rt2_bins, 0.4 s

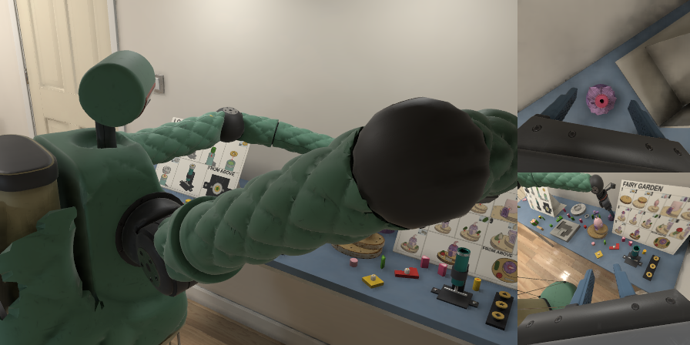R 629 -477 389, 40 60 -69, 84 -55 0, 35. L 1028 -56 64, 32 -19 -93, -51 -86 0, 92. Base. Camera -304 -910 795, 61 71 -36, 76 -64 2

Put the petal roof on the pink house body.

0 128 128 128 128 128 128 174 128 128 111 128 128 128 41 128 128 128
